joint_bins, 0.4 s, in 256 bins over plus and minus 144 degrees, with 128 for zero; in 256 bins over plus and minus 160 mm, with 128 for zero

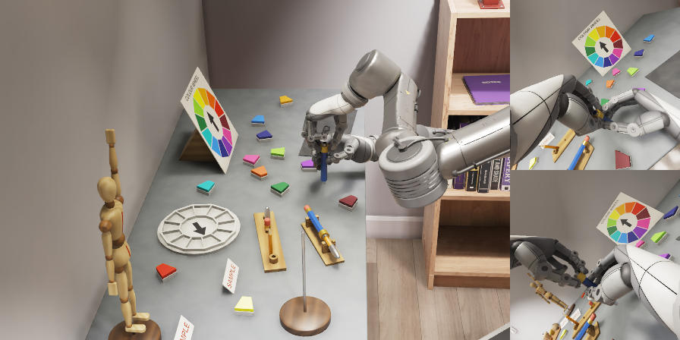R joints 7 4 -24 100 48 -11 48, 640 17 102, 32 95 7, 94 -32 9, 8, tips 16 37 134, 25 61 136, 7 61 135, -11 60 131. L joints 61 34 -69 113 29 -89 82, 637 23 141, 4 3 -100, -100 7 -3, 13, tips 16 -36 134, 26 -66 135, 7 -64 135, -11 -44 70. Torso joints 762. Base. Camera 400 1544 1025, 22 -82 -52, -97 -23 -5

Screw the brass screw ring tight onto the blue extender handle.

128 128 128 128 128 128 128 0 128 128 128 128 128 128 128 128 128 128 128 128 133 136 125 125 150 157 86 0 128 127 128 128 129 127 128 129 127 128 128 126 128 128 128 128
